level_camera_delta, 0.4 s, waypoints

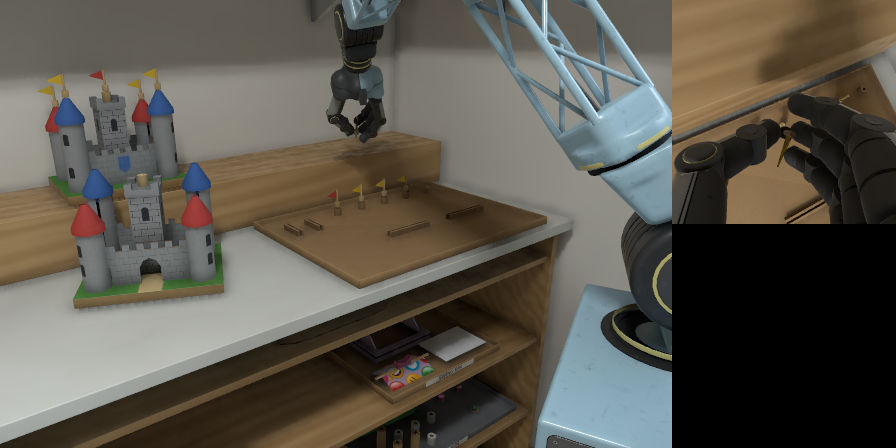R 43 237 1326, -1 84 54, 98 -10 16, 8, tips 0 -15 175, 30 12 177, 0 16 178, -30 12 177. Camera 455, -1 34 94, 100 2 0

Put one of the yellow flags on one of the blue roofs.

R411460431501451500492t500505498i500500500m500494498r500500500
